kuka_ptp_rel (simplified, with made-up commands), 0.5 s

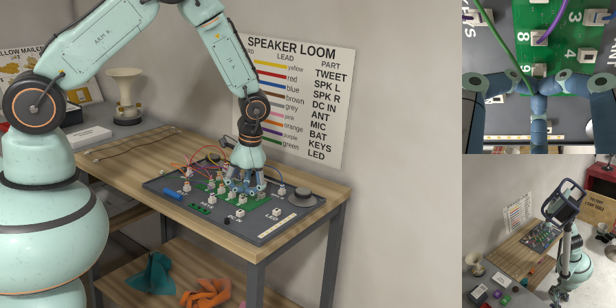R joints 30 39 107 14 32 -13, 406 -224 42, 1 9 -100, 87 -49 -4, 2, tips 0 -9 132, 7 4 131, -9 5 132. Torso joints 306. Base. Camera -412 -900 603, 69 61 -39, 67 -74 2

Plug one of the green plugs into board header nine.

PTP_REL {A1 0.03, A2 -0.91, A3 0.06, A4 -0.33, A5 0.83, A6 0.35}
GRIP(0.0)
